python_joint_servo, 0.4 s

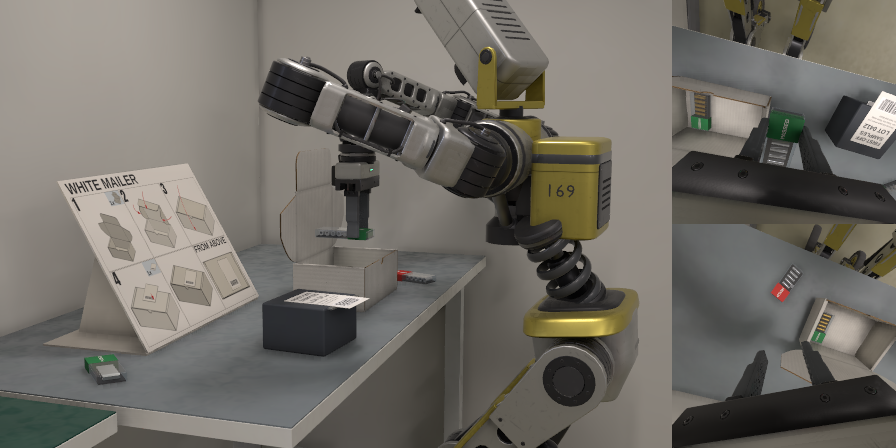R joints 105 47 -80 106 -73 107 -154, 400 -191 992, 0 0 -100, -60 80 0, 48. L joints 118 41 -100 134 -69 83 -85, 283 119 920, 0 1 -100, -9 100 1, 41. Torso joints 297. Base. Camera -345 1551 1143, 42 -90 -14, -91 -42 -1
right.servo_j([1.833, 0.815, -1.390, 1.858, -1.281, 1.875, -2.683])
right.gripper.move(0.048)
left.servo_j([2.061, 0.721, -1.741, 2.337, -1.199, 1.447, -1.492])
left.gripper.move(0.041)
torso.move(0.297)
base.move(0.000, 0.000, 0.000)

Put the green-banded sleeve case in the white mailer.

right.servo_j([1.831, 0.816, -1.391, 1.860, -1.282, 1.872, -2.683])
left.servo_j([1.931, 0.453, -1.793, 2.069, -1.313, 1.367, -1.498])
left.gripper.move(0.031)
torso.move(0.298)
